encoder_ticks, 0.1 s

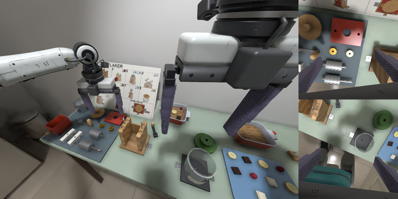R joints 121 31 -74 114 -52 106 -88, 289 -97 1140, 0 0 -100, 0 -100 0, 128. L joints 103 42 -94 93 -80 94 -129, 493 215 978, 0 0 -100, 0 -100 0, 128. Torso joints 336. Base. Camera 156 3 1318, 79 2 -62, 3 -100 0
3420,2398,1206,3341,1459,3250,1050,128,3218,2526,974,3101,1136,3116,576,128,336,0,0,2048

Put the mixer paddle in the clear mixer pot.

3421,2397,1206,3341,1460,3250,1050,128,3219,2527,974,3103,1135,3115,577,128,336,0,0,1969
